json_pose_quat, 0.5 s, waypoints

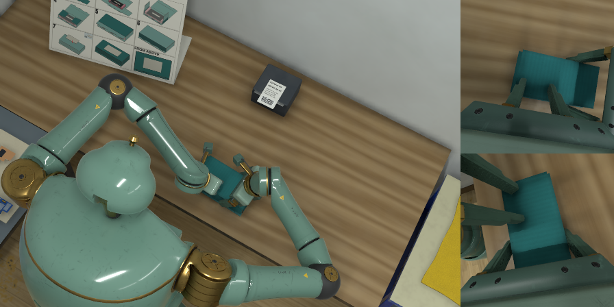R 440 -153 20, 3 47 -88, 100 -10 -2, 98. L 423 -80 49, 43 -4 -90, -10 -100 0, 44. Base. Camera -248 -385 1748, 41 15 -90, 46 -88 6
{"right": {"position": [0.440, -0.153, 0.020], "rotation": [0.171, -0.720, -0.649, -0.175], "gripper": 0.098}, "left": {"position": [0.423, -0.080, 0.049], "rotation": [0.009, 0.974, -0.048, 0.222], "gripper": 0.044}, "base": [0.000, 0.000, 0.000]}

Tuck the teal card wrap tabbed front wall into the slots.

{"right": {"position": [0.439, -0.152, 0.021], "rotation": [0.163, -0.719, -0.651, -0.179], "gripper": 0.087}, "left": {"position": [0.423, -0.079, 0.041], "rotation": [0.007, 0.974, -0.051, 0.221], "gripper": 0.045}, "base": [0.000, 0.000, -0.001]}
